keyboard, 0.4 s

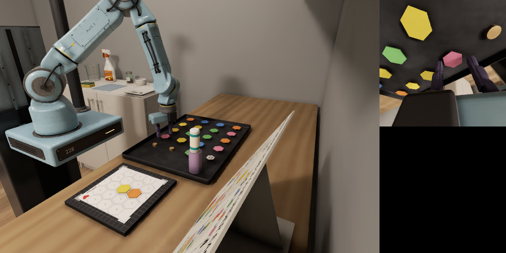R -91 373 837, 0 100 0, -85 0 -52, 43. Base. Camera 1184, -1 39 92, 100 2 0

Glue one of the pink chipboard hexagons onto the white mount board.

> a1 f6 s1
